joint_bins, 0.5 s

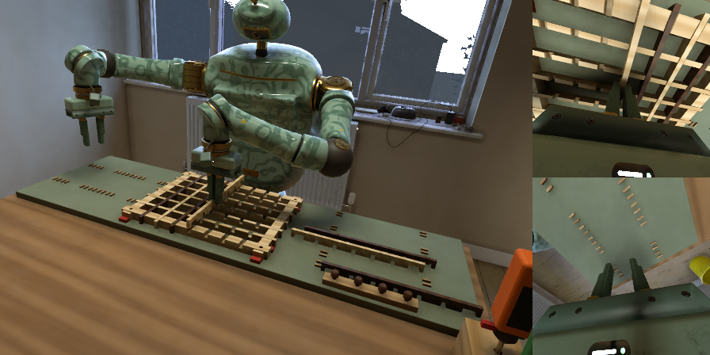R joints 116 71 -93 112 -124 117 -67, 480 -359 905, 0 0 -100, 93 -36 0, 30. L joints 85 17 -67 98 125 -139 -53, 514 52 840, 0 0 -100, 0 -100 0, 7. Torso joints 186. Base. Camera 1196 416 1231, -87 -30 -39, -36 93 8

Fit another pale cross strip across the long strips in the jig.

128 128 128 128 128 128 128 69 126 128 128 127 125 129 126 1 128 128 128 128
